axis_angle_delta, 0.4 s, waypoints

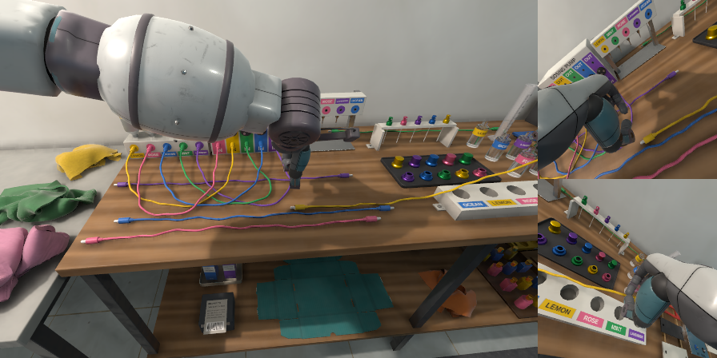R 695 -714 925, -2 -15 -99, 99 -12 0, 0, tips 24 48 134, 27 68 136, 9 54 88. L 739 -106 867, 0 0 -100, -100 7 0, 5, tips 24 -40 133, 27 -76 135, 8 -54 93. Base. Head -5 38. Camera 262 -7 1248, 78 -6 -62, -8 -100 0

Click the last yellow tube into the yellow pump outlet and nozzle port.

right position: -0.1 -0.4 0.1; rotation: -0.93 -0.13 -0.33 0.3; thumb: 0.1 0.8 -0.4; index: 0.1 -0.7 -0.4; middle: 0.0 0.0 -0.3
left position: 0.0 0.0 -0.1; rotation: 0.21 -0.19 0.96 0.2; gripper: 0.5; thumb: 0.0 0.0 0.0; index: 0.0 0.0 0.0; middle: 0.0 0.0 0.0
base: 0.0 0.0 0.0
head: 0.1 0.0
